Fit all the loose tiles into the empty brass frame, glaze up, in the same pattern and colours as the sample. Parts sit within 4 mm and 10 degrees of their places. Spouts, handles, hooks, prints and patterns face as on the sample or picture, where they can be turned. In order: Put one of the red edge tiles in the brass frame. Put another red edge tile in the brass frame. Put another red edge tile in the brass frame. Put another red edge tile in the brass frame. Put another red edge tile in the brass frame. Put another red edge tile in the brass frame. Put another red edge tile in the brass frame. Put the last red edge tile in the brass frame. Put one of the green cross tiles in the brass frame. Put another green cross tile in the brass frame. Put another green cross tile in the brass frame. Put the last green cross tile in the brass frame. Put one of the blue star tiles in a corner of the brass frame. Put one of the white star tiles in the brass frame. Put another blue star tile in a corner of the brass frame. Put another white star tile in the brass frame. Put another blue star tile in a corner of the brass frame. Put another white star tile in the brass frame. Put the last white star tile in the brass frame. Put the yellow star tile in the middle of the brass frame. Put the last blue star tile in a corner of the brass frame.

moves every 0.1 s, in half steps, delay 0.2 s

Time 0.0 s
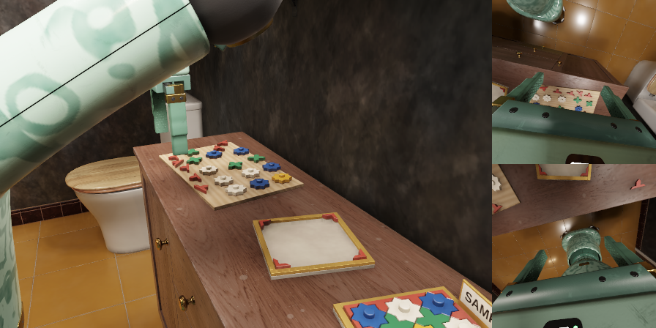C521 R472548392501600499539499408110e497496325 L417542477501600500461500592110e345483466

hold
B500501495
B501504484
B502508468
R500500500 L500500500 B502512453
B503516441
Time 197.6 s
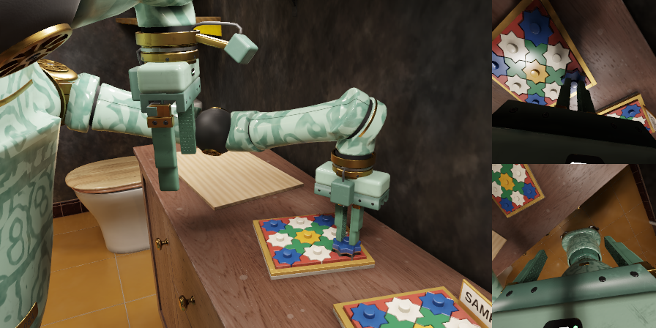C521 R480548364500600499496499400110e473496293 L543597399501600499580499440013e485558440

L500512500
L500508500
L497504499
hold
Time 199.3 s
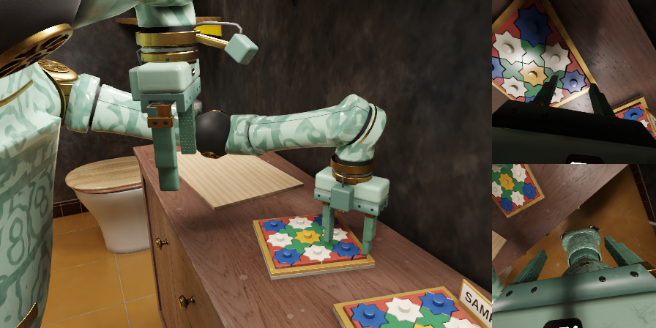C521 R480548364500600499496499400110e473496293 L543597399501600499580499440059e485557440

L464418521
L446420534
L434426541e482440585
L423436547e474440590
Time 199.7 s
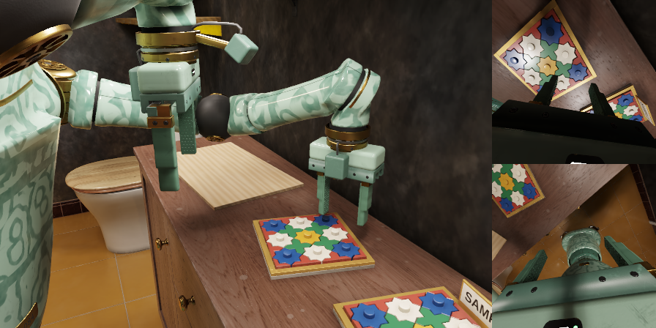C521 R480548364500600499496499400110e473496293 L539583401501600499580498440059e485550446

L416448551e463440591
L413464553
L408480553
L407492554
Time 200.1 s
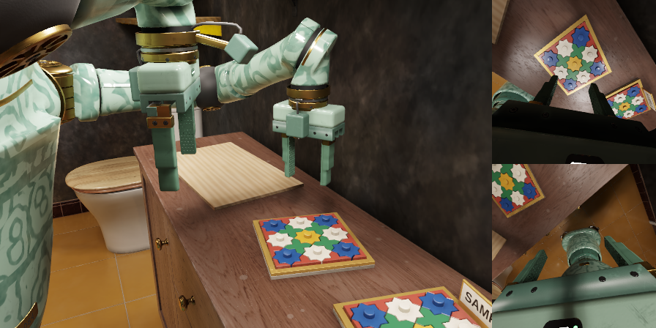C521 R480548364500600499496499400110e473496293 L524570410502600499580498440059e480538464

L410498552
L424500544
L440500535
L460498523
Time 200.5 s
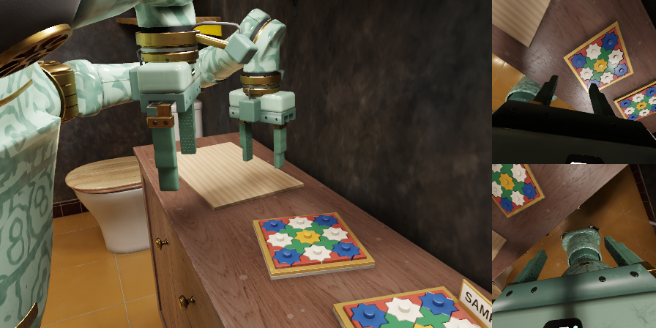C521 R480548364500600499496499400110e473496293 L505567422502600499580498440059e468534481

L478498513
L490500506
hold
hold
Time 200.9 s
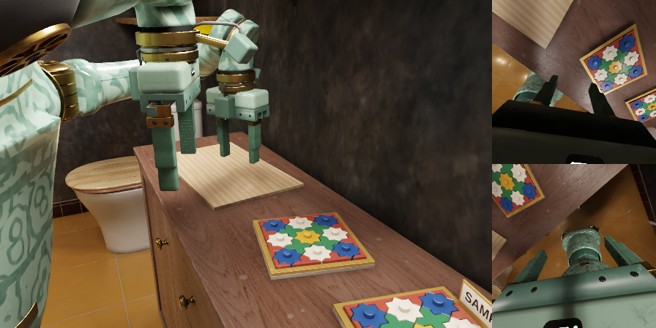C521 R480548364500600499496499400110e473496293 L496567427501600499580498440059e461534488

hold
hold
hold
hold
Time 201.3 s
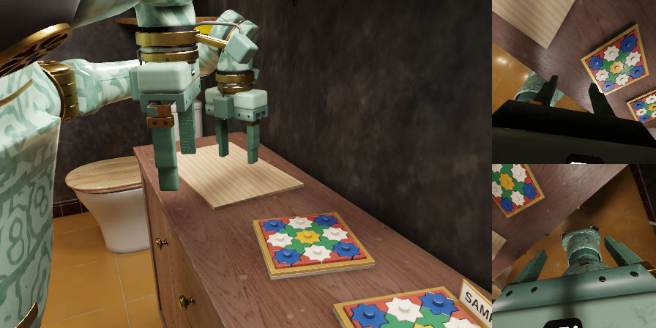C521 R480548364500600499496499400110e473496293 L496568428501600499580499440059e460534488

hold
hold
hold
hold
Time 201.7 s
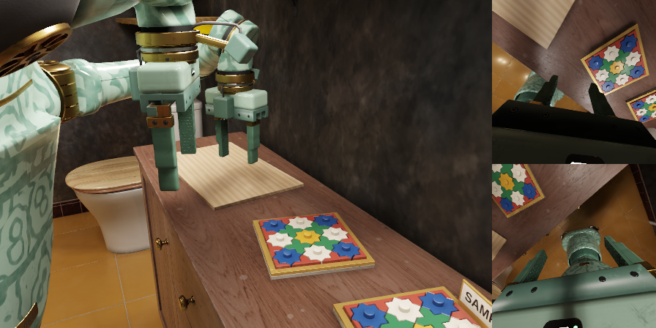C521 R480548364500600499496499400110e473496293 L496568428501600499580499440059e460534488

done
